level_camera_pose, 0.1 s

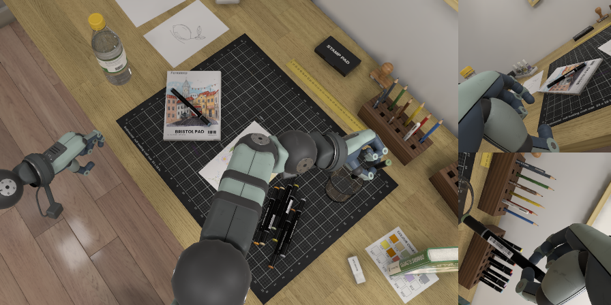R 275 751 277, 73 53 -42, 49 2 87, 2, tips 15 27 91, 16 46 92, 6 38 52, -8 36 47. L -272 845 340, 42 88 23, -44 42 -80, 20, tips 13 -16 91, 14 -62 92, 5 -36 62, -8 -34 56. Camera 945, 0 93 38, 100 0 0
R569688319573553458549502587002t500500500i500500500m500500500r500500500 L432711335542588523456542420020t500500500i500500500m500500500r500500500

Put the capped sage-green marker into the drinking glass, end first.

R568690320573553458549502587000t501507497i501493496 Lt500501499r500500499
